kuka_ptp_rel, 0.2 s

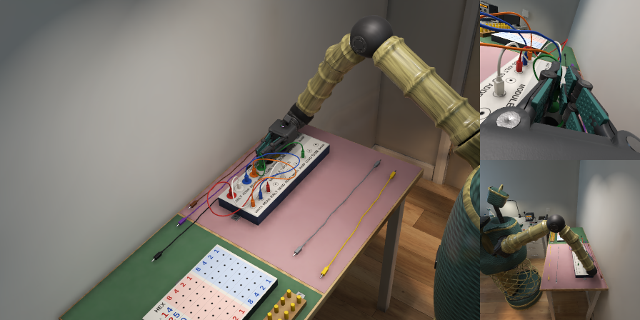R joints 124 19 -14 92 80 -91 30, 801 -290 94, 24 97 -10, 97 -24 1, 10. Torso joints 521. Base. Camera 189 974 1270, 37 -67 -65, -90 -42 -9

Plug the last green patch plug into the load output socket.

PTP_REL {A1 -1.07, A2 0.28, A3 0.34, A4 -0.44, A5 -0.03, A6 0.06, A7 -0.58}
GRIP(0.0)
